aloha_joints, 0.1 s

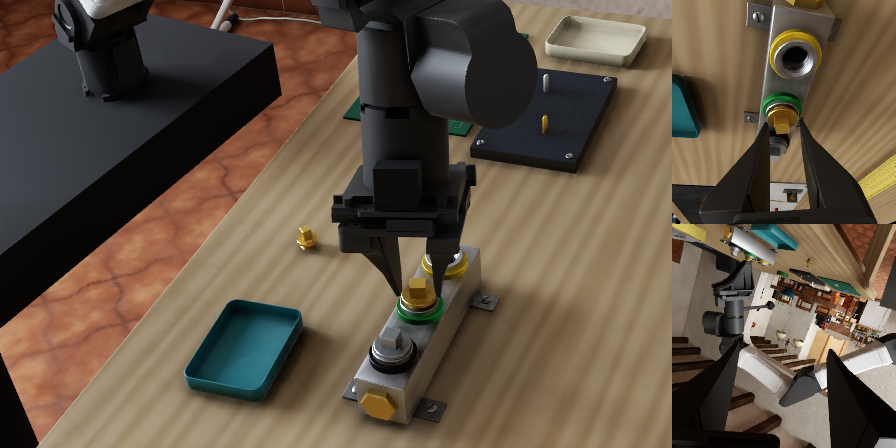R joints 41 -82 164 22 74 -18, 203 -134 167, 53 81 -25, -85 48 -24, 75. L joints 17 45 62 61 76 -46, 518 150 69, 13 -30 -95, 90 43 -1, 26. Camera 871 -354 606, -51 61 -61, 82 56 -12
[0.294, 0.778, 1.079, 1.063, 1.322, -0.804, 0.35, 0.708, -1.423, 2.866, 0.388, 1.295, -0.321, 1.00]

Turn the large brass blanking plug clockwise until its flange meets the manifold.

[0.294, 0.781, 1.074, 1.071, 1.310, -0.853, 0.42, 0.708, -1.423, 2.866, 0.388, 1.295, -0.321, 1.00]
